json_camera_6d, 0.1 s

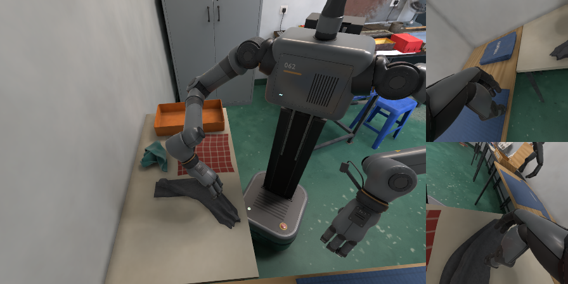R -16 175 816, 4 70 72, 83 38 -42, 65, tips 17 6 124, 27 87 125, 6 87 124, -16 87 121. L 333 260 579, 4 70 72, 72 -52 46, 28, tips 16 -25 123, 26 -69 125, 6 -69 125, -15 -70 121. Base. Camera 780, -4 -70 -71
{"right": {"position": [-0.016, 0.175, 0.816], "rotation": [0.564, -0.607, 0.560, 0.825, 0.382, -0.416], "gripper": 0.065, "thumb": [0.017, 0.006, 0.124], "index": [0.027, 0.087, 0.125], "middle": [0.006, 0.087, 0.124], "ring": [-0.016, 0.087, 0.121]}, "left": {"position": [0.333, 0.260, 0.579], "rotation": [-0.691, -0.498, 0.524, 0.722, -0.518, 0.459], "gripper": 0.028, "thumb": [0.016, -0.025, 0.123], "index": [0.026, -0.069, 0.125], "middle": [0.006, -0.069, 0.125], "ring": [-0.015, -0.070, 0.121]}, "base": [0.000, 0.000, 0.000]}

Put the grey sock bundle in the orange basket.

{"right": {"position": [-0.016, 0.177, 0.818], "rotation": [0.565, -0.606, 0.560, 0.824, 0.383, -0.417], "gripper": 0.065, "thumb": [0.017, 0.006, 0.124], "index": [0.027, 0.088, 0.125], "middle": [0.006, 0.088, 0.124], "ring": [-0.016, 0.087, 0.121]}, "left": {"position": [0.338, 0.260, 0.576], "rotation": [-0.690, -0.498, 0.525, 0.723, -0.519, 0.457], "gripper": 0.029, "thumb": [0.016, -0.024, 0.123], "index": [0.025, -0.069, 0.125], "middle": [0.006, -0.069, 0.125], "ring": [-0.015, -0.070, 0.121]}, "base": [0.000, 0.000, 0.000]}
